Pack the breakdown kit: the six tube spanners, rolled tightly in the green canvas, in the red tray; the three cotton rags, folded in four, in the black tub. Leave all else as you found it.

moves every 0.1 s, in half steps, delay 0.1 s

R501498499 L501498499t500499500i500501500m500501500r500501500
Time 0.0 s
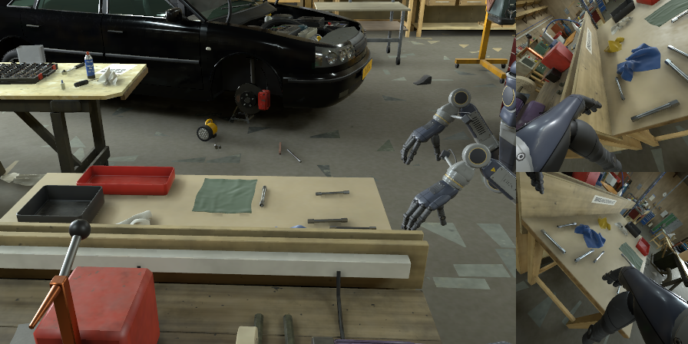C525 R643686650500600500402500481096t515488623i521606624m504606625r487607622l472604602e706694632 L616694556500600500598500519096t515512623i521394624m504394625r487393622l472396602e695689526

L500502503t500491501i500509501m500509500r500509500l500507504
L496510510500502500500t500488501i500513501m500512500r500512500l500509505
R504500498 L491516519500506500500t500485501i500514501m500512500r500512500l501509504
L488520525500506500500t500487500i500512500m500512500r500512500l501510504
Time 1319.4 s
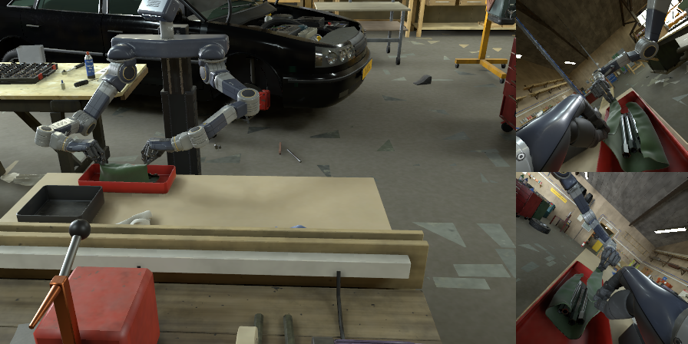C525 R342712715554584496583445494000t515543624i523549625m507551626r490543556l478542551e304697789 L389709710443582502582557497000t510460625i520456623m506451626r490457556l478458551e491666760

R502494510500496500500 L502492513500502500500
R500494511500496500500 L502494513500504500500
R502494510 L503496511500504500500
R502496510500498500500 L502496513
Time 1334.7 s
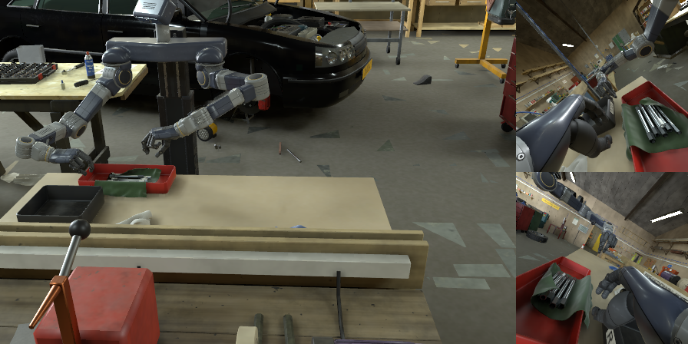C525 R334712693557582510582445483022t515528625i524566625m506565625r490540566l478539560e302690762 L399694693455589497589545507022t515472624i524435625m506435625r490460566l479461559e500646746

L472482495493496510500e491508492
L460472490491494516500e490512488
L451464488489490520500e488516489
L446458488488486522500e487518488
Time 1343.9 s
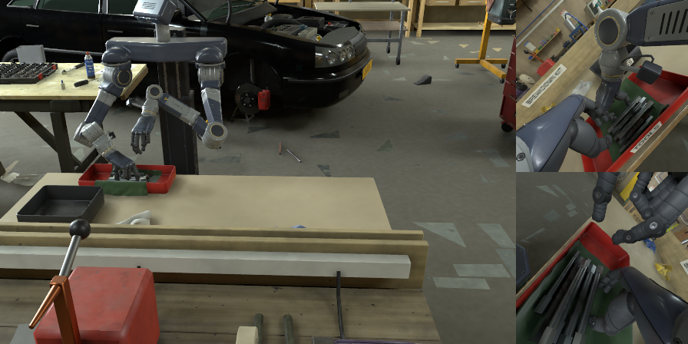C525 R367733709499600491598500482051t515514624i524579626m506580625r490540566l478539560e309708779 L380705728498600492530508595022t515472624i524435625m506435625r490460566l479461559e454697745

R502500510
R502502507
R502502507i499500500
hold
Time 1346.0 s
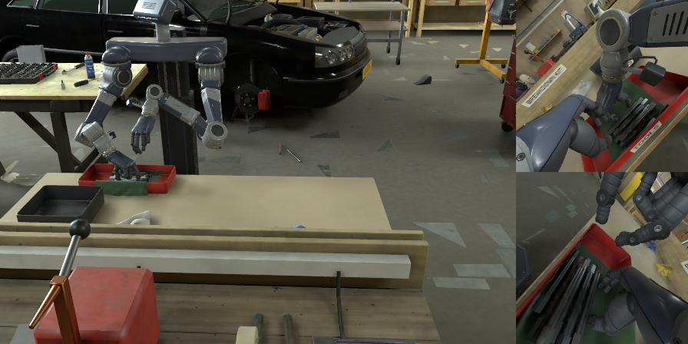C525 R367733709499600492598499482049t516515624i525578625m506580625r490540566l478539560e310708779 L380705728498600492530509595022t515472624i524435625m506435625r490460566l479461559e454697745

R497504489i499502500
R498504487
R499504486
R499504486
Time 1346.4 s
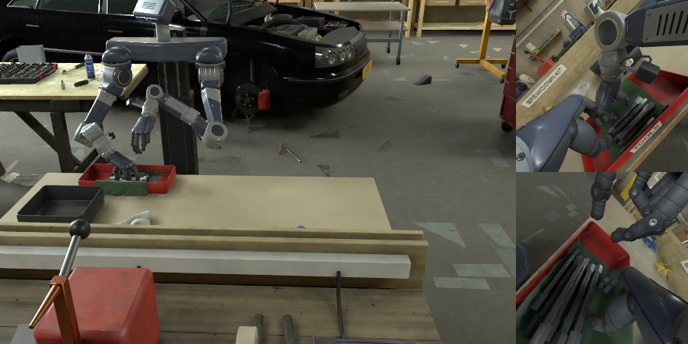C525 R367733707499600492598500482050t516515624i524579625m506580625r490540566l478539560e309707777 L380705728498600492530508595022t515472624i524435625m506435625r490460566l479461559e454697745

R497504486
R498504487i499501501
R498504490t498499500
R500504492i498501500
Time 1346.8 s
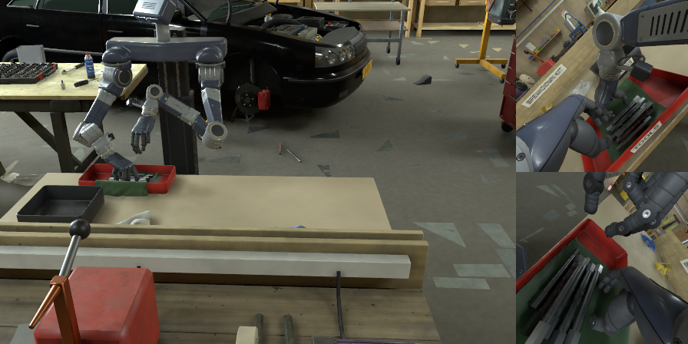C525 R367733705499600492598500482050t515514624i524579626m506580625r490540566l478539560e309706775 L380705728498600492530509595022t515472624i524435625m506435625r490460566l479461559e454697745

R500506492t500499500
R498504493t501500500
R497504494
hold
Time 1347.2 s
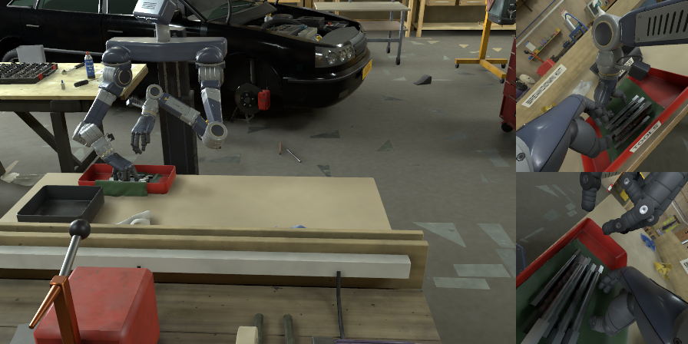C525 R367733704499600491598500483050t515514624i523580625m506580625r490540566l478539560e309706774 L380705728498600492530509595022t515472624i524435625m506435625r490460566l479461559e454697745

hold
Ri500501501r499500501
hold
Rt501497500i501504500m500503500 Li500499500m500499500
R499500499501502501500t500497500 L507498501500508500500
R501492499i500505500 L514498502499516501500
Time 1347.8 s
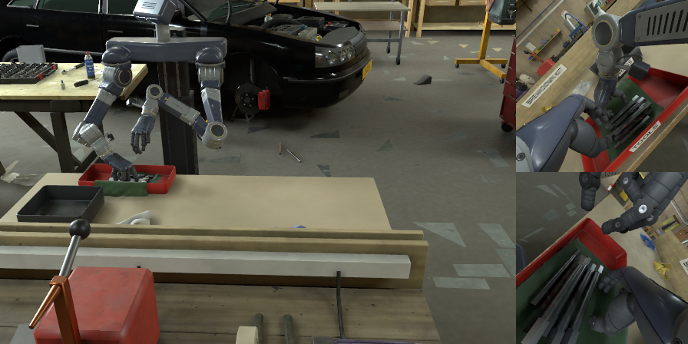C525 R366733703499600492598500482054t515512624i524581625m506582625r489540566l478539560e309705774 L380705728498600492533508594023t515472624i524434625m506434625r490460566l479461559e455698745

R503480500504502501500i500504500r501500500 L521498501499524501500e550504511
R503472506504502501500i500501500 L528498502500530500500
R503474508506504500500i500498500 L530498500499534501500
R503476508 L528502502497534503500
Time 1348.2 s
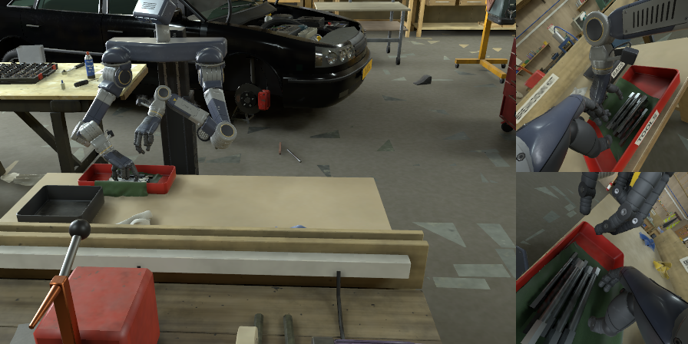C525 R367729704499600495598500480057t515511624i524584625m506582625r490540566l478539560e309704772 L385705727495600492552510585023t515472624i524434625m506434625r490460566l479461559e467699749

R505478510503504500500 L528504502497534503500
R503480511504504498500 L530504500497532503500
R503482511504504498500 L530504500497532503500
R502482513503504500500 L530506500497534503500e551502539
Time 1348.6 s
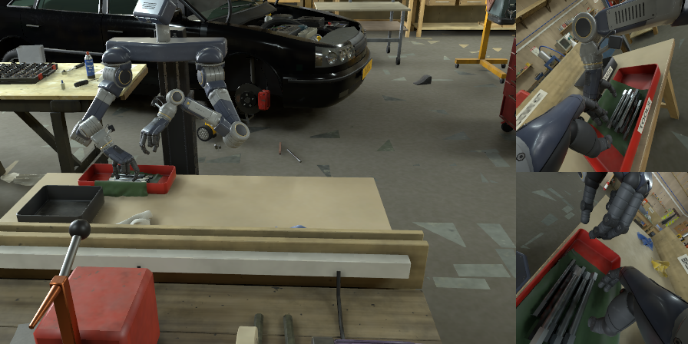C525 R367725706499600498597500478056t515511624i523582626m506582625r490540566l478539560e308703771 L391706727491599491571512569023t515472624i524434625m506434625r490460566l479461559e479702758

R504482520503504500500 L527506500497534503500e547498535
R505484530503504500500 L525506499499532501500
R507490537503506500500 L521508498500532503500
R507494542500506500500 L518508498500532503500
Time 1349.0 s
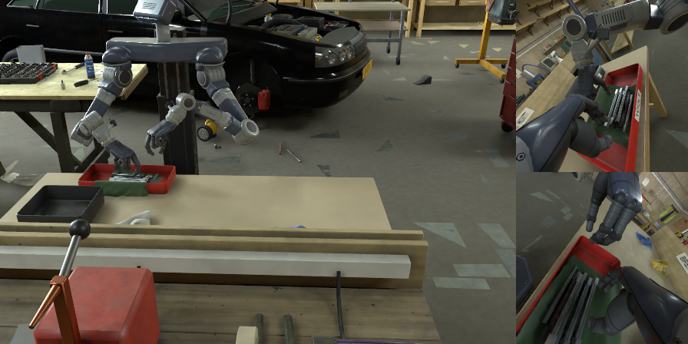C525 R369721712499600500597501474056t515511624i523582626m506582625r490540566l478539560e308705774 L396708727487599493586515549023t515472624i524434625m506434625r490460566l479461559e488701765

R507494545500506500500 L517508499497534503500
R509494546500506500500 L517508499497534503500
R509498546500506500500 L515510498500532503500
R507500545500506500500e504516531 L514510497500532503500
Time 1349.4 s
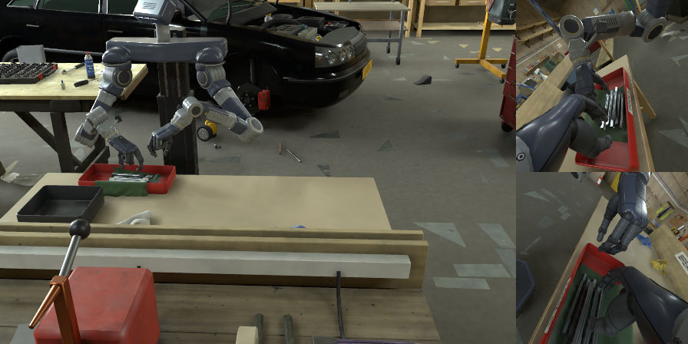C525 R370721721499600499595500469056t515511624i523582626m506582625r490540566l478539560e310710781 L400710726483599496595517526023t515472624i524434625m506434625r490460566l479461559e492700768

R506506541500506500500 L513510498499532504500
R506514535500506500500 L510512498499528504500
R505514527501504501500 L507512498499522504500
R504508517501504501500 L503508500499514504500e503496497
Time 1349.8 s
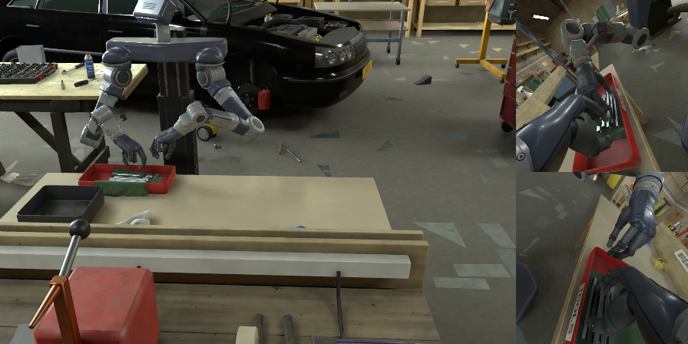C525 R372723729499600500594501465056t515511624i523582626m506582625r490540566l478539560e312714789 L402712726480598499598520506023t515472624i524434625m506434625r490460566l479461559e492700768

R500504508500502500500 L500504500e503494497
L500500500500502500500e500496497
hold
hold
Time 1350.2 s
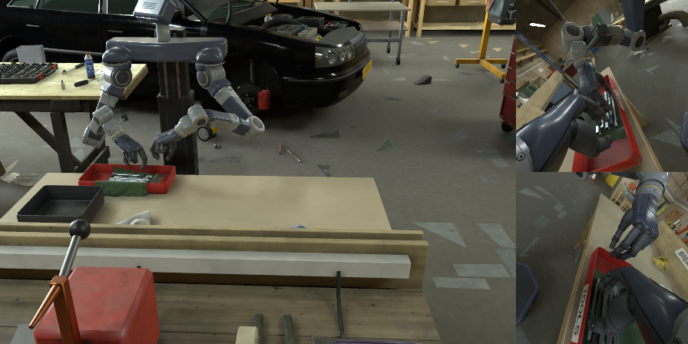C525 R372723729499600500594501465056t515511624i523582626m506582625r490540566l478539560e313714790 L402713725479598499598521503023t515472624i524434625m506434625r490460566l479461559e493699768

L500500503
hold
hold
L500500503
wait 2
Rm498494500 L499500501
Rm497494502
Rm498489497
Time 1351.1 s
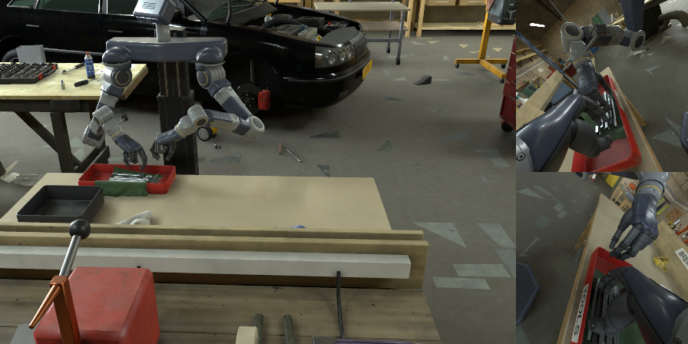C525 R372723729499600500594501465054t515511624i523582626m504578626r490540566l478540560e313714790 L402713725479598499598521503023t515472624i524434625m506434625r490460566l479461559e493699768

Rm500489497
Rm501489497
Rm501489496
Rm500489495
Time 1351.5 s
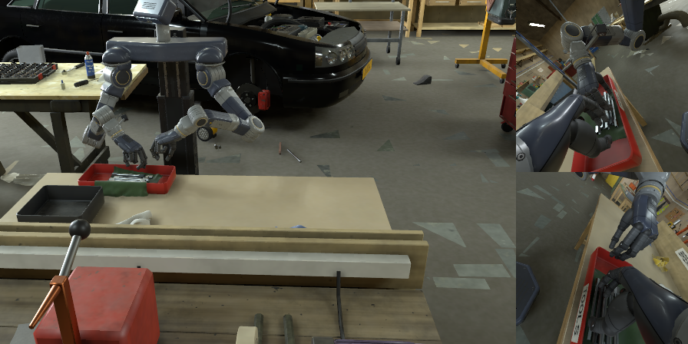C525 R372723729499600500594501465047t515511624i523582626m505564622r490540566l478540560e313714790 L402713725479598499598521503023t515472624i524434625m506434625r490460566l479461559e493699768

Rm500490495
Rm500490494
Rm500491494
Rm500491494
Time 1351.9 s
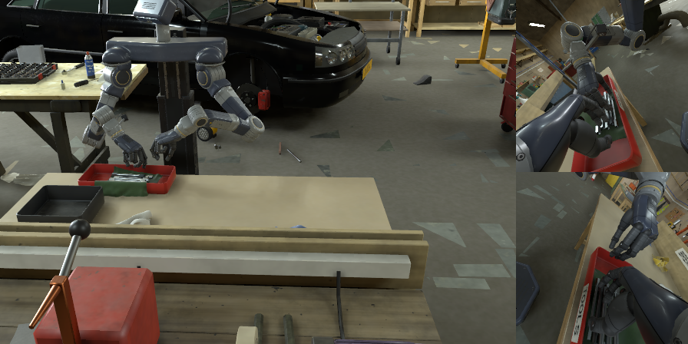C525 R372723729499600500594501465040t515511624i523582626m505551614r490540566l478539560e313714790 L402713725479598499598521503023t515472624i524434625m506434625r490460566l479461559e493699768

Rm500492493
Rm501492493
Rm500492493
Rm500493492
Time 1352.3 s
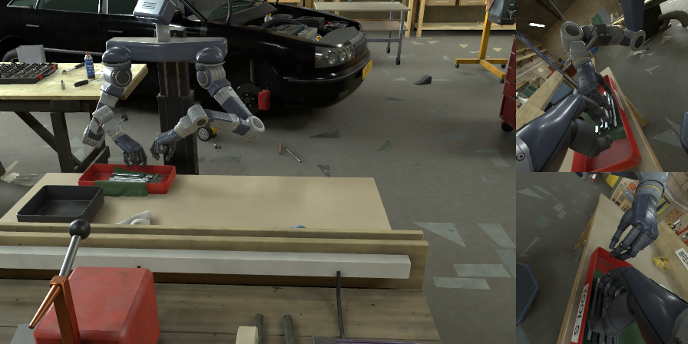C525 R372723729499600500594501465035t515511624i523582626m505540606r490540566l478539560e313714790 L402713725479598499598521503023t515472624i524434625m506434625r490460566l479461559e493699768

R499500501m500493492
Rm501494492
Rm501495492
Rm500497493
